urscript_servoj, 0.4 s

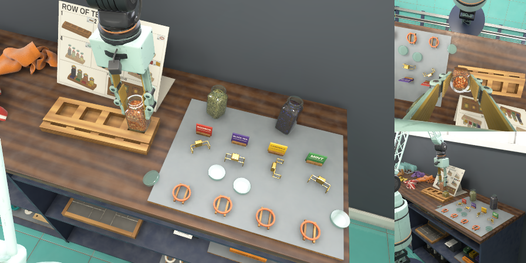R joints -5 22 131 -3 27 5, 562 34 1025, 0 -3 -100, -4 100 -3, 57. Torso joints 147. Base. Camera 50 -271 1656, 60 15 -78, 29 -96 4
servoj([-0.0806, 0.3768, 2.2940, -0.0586, 0.4738, 0.0934])
rq_move(173)
set_torso([0.147])
set_base([0.000, 0.000, 0.0000])

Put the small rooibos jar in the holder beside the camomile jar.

servoj([-0.2236, 0.4423, 2.1839, -0.0062, 0.5155, 0.1819])
rq_move(187)
